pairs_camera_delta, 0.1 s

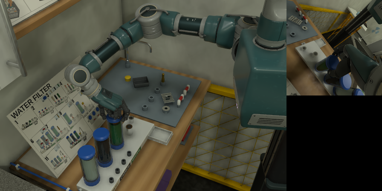R -108 78 1121, 2 78 63, 100 3 -7, 54, tips 15 12 125, 24 81 126, 7 80 126, -10 40 66, -21 39 59. Base. Camera 962, -2 -77 -64

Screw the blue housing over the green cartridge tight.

position x=-1 y=+0 z=+0 rotation rx=+0.1 ry=+9.0 rz=+8.0 grip=-17 thumb thumb_x=+1 thumb_y=+16 thumb_z=-2 index index_x=-1 index_y=-7 index_z=-1 middle middle_x=-1 middle_y=-8 middle_z=-2 ring ring_x=+0 ring_y=+0 ring_z=-3 little little_x=+0 little_y=+0 little_z=-3 | base forward=+0 left=+0 turn_left=+0.0
